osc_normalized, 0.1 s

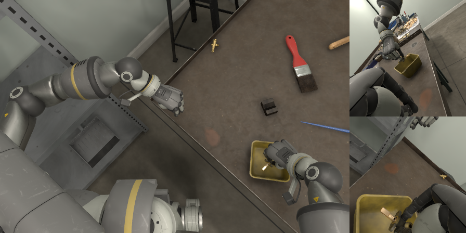R 351 -477 73, 0 0 -100, 80 60 1, 3, tips 15 27 104, 16 47 106, 5 38 52, -8 36 47, -18 35 43. L 493 -206 121, -16 -15 -98, 44 88 -20, 0, tips 8 -40 102, 16 -36 103, 6 -38 53, -9 -36 47, -18 -35 43. Camera 240 -333 875, 30 17 -94, -1 -98 -18

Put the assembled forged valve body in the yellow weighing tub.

[0.000, 0.000, -0.028, 0.000, 0.000, 0.000, 1.00, 0.000, 0.000, 0.000, 0.000, 0.000, 0.000, 0.000, 0.000, 0.000, 0.000, 0.000, 0.000, 0.000, 0.000, 0.000, 0.000, 0.000, 0.000, 0.000, 0.000, 0.000, 0.99, 0.000, 0.000, 0.000, 0.000, 0.000, 0.000, 0.000, 0.000, 0.000, 0.000, 0.000, 0.000, 0.000, 0.000, 0.000]
